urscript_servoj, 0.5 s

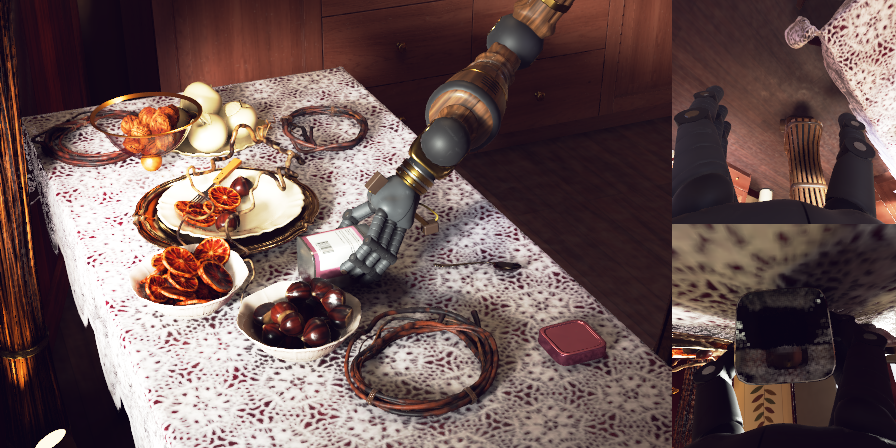R joints -6 34 93 -4 -56 -32, 532 -563 41, 52 -50 -69, 69 72 0, 71, tips 0 -44 147, 23 49 149, 0 44 148, -23 50 149. L joints 50 0 59 0 -109 90, 699 237 195, 0 0 -100, 0 -100 0, 126, tips 0 76 145, 23 -74 147, 0 -74 147, -23 -74 147. Torso joints 796. Camera 1909 54 931, -79 -37 -48, -41 91 -2
servoj([-0.1027, 0.5966, 1.6161, -0.0674, -0.9847, -0.5513]) # right
rq_move(112) # right
set_thumb([0.000, -0.044, 0.147]) # right
set_index([0.023, 0.049, 0.149]) # right
set_middle([0.000, 0.044, 0.148]) # right
set_ring([-0.023, 0.050, 0.149]) # right
servoj([0.8797, 0.0000, 1.0278, -0.0001, -1.9076, 1.5710]) # left
rq_move(0) # left
set_thumb([0.000, 0.076, 0.145]) # left
set_index([0.023, -0.074, 0.147]) # left
set_middle([0.000, -0.074, 0.147]) # left
set_ring([-0.023, -0.074, 0.147]) # left
set_torso([0.796])

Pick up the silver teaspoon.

servoj([-0.0993, 0.5936, 1.6103, -0.0670, -0.9812, -0.5555]) # right
rq_move(0) # right
set_thumb([0.000, -0.075, 0.145]) # right
set_index([0.023, 0.102, 0.130]) # right
set_middle([0.000, 0.073, 0.146]) # right
set_ring([-0.023, 0.102, 0.129]) # right
servoj([0.8813, 0.0023, 1.0231, 0.0016, -1.9055, 1.5715]) # left
